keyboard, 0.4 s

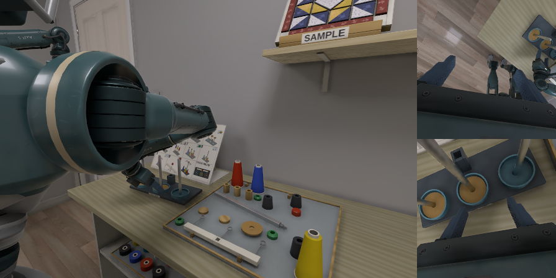R -221 359 743, 38 78 50, 78 2 -62, 74. L -581 -14 850, 0 100 0, 98 0 -20, 110. Base. Camera 1217, 0 22 98, 100 1 0

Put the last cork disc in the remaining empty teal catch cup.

R> d49 r14 s81 k2 e13 j2 z6
